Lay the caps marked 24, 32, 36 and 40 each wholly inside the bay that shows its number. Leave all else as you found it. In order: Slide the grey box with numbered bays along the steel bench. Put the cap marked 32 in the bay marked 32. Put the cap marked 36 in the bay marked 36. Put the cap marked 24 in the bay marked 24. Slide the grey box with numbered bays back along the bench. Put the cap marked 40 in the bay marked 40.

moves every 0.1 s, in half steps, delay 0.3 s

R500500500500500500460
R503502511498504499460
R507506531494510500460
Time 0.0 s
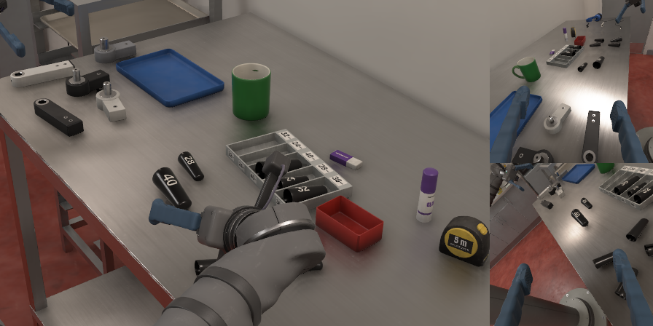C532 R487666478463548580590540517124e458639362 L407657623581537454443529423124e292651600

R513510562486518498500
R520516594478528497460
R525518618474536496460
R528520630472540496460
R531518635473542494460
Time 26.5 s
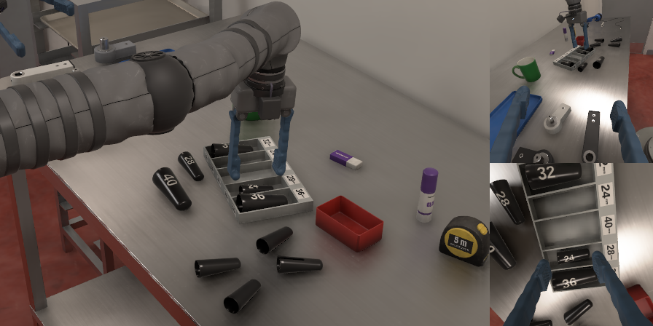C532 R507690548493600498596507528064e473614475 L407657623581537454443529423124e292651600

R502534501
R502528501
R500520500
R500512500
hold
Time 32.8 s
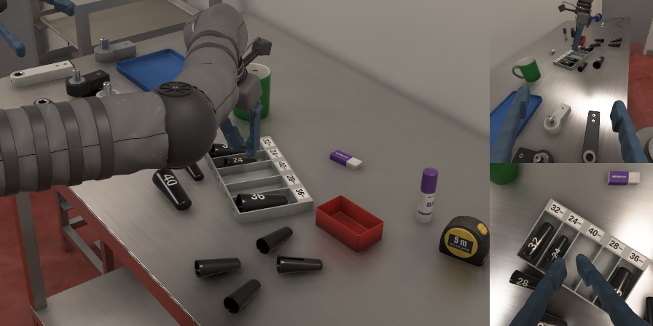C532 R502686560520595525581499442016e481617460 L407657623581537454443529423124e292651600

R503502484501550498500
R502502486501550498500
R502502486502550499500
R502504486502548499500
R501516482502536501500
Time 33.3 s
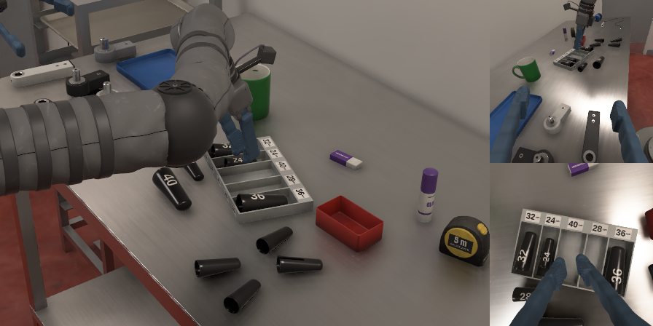C532 R503687556528594518555499416016e480617462 L407657623581537454443529423124e292651600

R501528482500520500500
R500526485
R500516492
hold
hold
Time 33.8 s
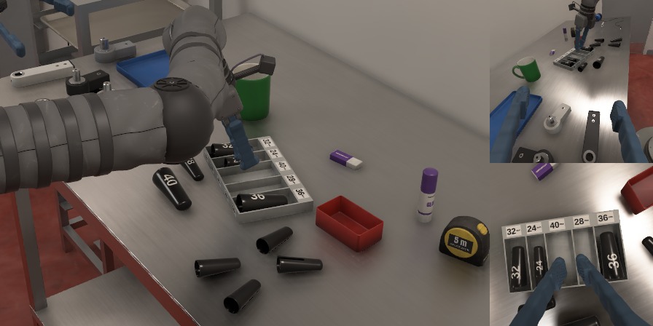C532 R503689552532594511531500405016e480618462 L407657623581537454443529423124e292651600

hold
R501516498500502500500
R501532498
R501542498
R501540498
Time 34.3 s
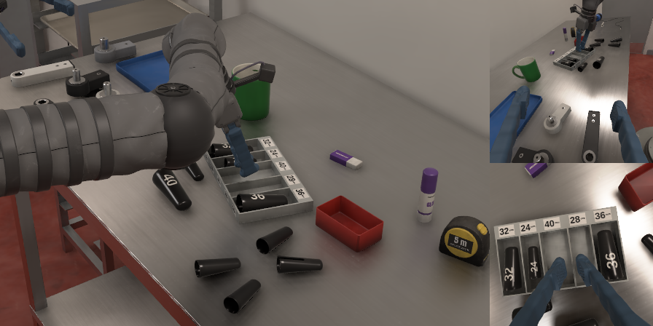C532 R503691552533594510530500405016e480619462 L407657623581537454443529423124e292651600

R501532498
R500524500
R500516500
R500512500
R500506500
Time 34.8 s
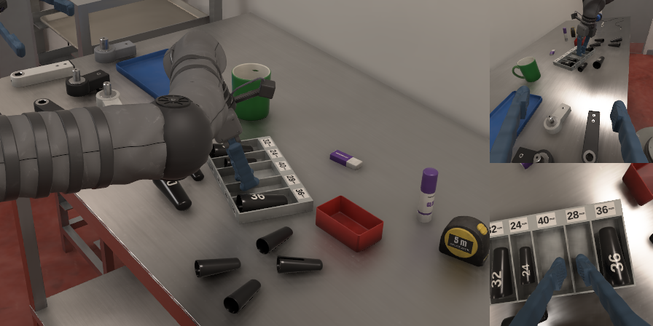C532 R503699551533594510530500405016e479623463 L407657623581537454443529423124e292651600

hold
hold
R500500500500500500484
hold
hold
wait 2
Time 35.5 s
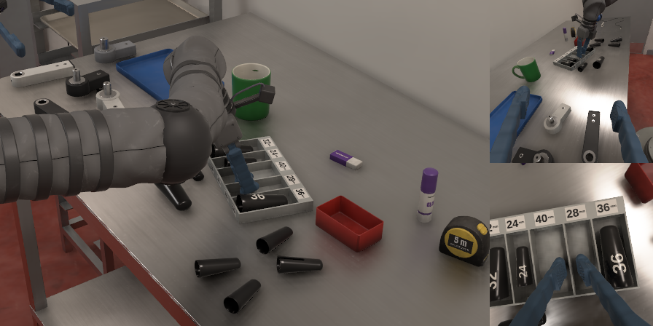C532 R503700551533594510530500405016e479624463 L407657623581537454443529423124e292651600

hold
hold
hold
R507498504500498500500
R515498507500494500500
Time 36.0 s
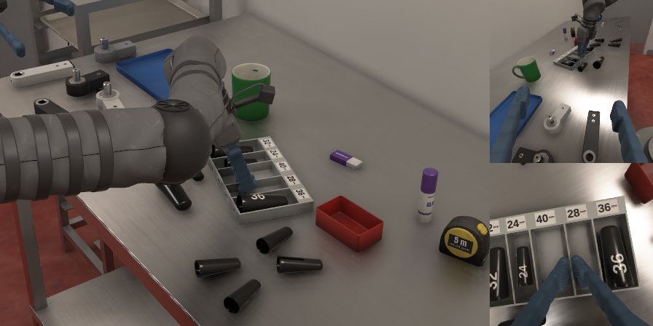C532 R503700551533594510530500405002e479624463 L407657623581537454443529423124e292651600

R528498511500490500500
R538500513500486500500
R545500516500486500500
R547500518501484498500
R547500518501484498500
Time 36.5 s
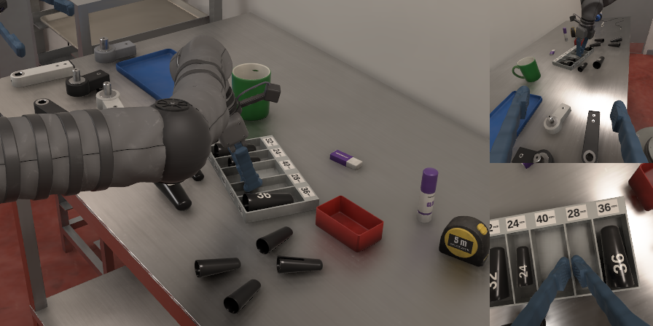C532 R507700553532594511534500406002e479624464 L407657623581537454443529423124e292651600

R545500516502484499500
R540500514502486501500
R530500511502490501510
R519500508500494500500
hold
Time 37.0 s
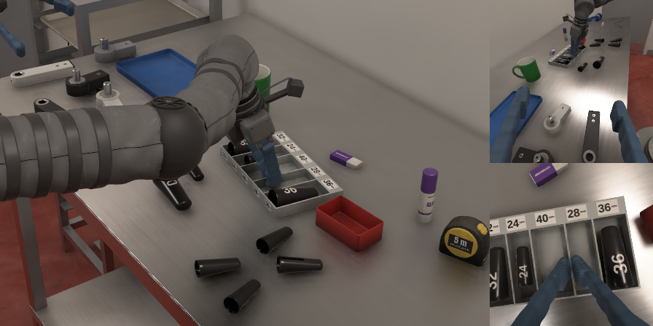C532 R517700556530594515545500411002e477625466 L407657623581537454443529423124e292651600

hold
hold
hold
hold
hold
